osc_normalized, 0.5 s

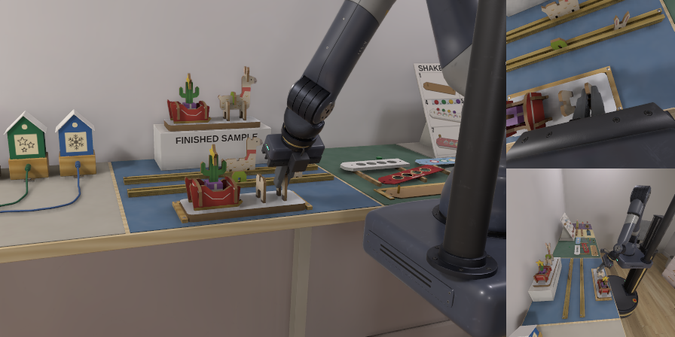R 380 234 53, 53 0 -85, 0 -100 1, 6. Base. Camera -540 629 371, 90 -32 -28, -33 -94 3

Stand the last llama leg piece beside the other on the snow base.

[0.003, -0.001, -0.078, 0.000, 0.000, 0.000, 1.00, 0.000, 0.000, 0.000]
